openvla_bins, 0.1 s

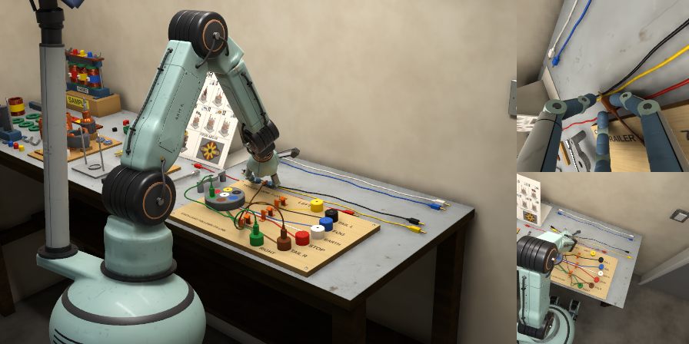R 20 18 1936, 6 46 89, -31 85 -42, 24, tips 0 -20 147, 17 10 147, -17 10 147. Base. Camera 782, -5 -92 -38

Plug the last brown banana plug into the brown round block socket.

129 129 129 128 128 128 44 128 128 128 128 128 128 128 128 128 128 128 128
